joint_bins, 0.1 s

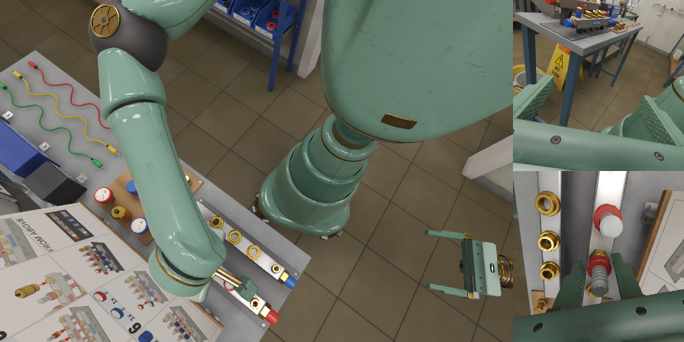R joints 59 42 -79 81 94 -89 155, 479 -277 124, 1 1 -100, 100 0 1, 36. L joints 7 30 -19 57 147 -99 92, 327 215 54, 7 -97 -21, -99 -8 6, 110. Torso joints 489. Base. Camera 485 -210 673, -38 -5 -92, -26 96 6

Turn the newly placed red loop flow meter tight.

127 128 129 127 128 127 99 83 128 128 128 128 128 128 128 255 128 128 128 128
